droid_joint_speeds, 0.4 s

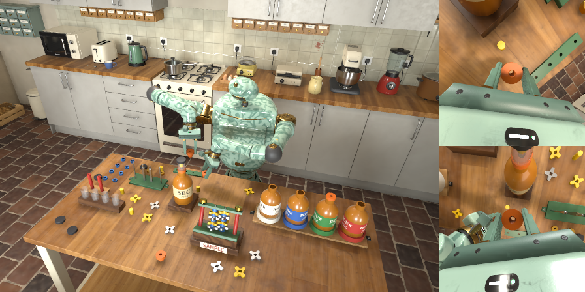R joints -19 121 56 133 129 -84 -106, 436 -227 249, 37 11 -92, 30 -95 1, 40. L joints 102 -4 -94 104 -135 86 30, 391 -161 86, 20 -32 -92, -83 -56 2, 41. Torso joints 225. Base. Camera 1634 187 1106, -82 -18 -54, -23 97 2

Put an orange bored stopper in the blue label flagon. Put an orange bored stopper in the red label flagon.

[0.00, 0.00, 0.00, 0.00, 0.00, 0.00, 0.00, 0.99, 0.00, 0.00, 0.00, 0.00, 0.00, 0.00, 0.00, 0.72, 0.000, -0.014, 0.264, 0.160]
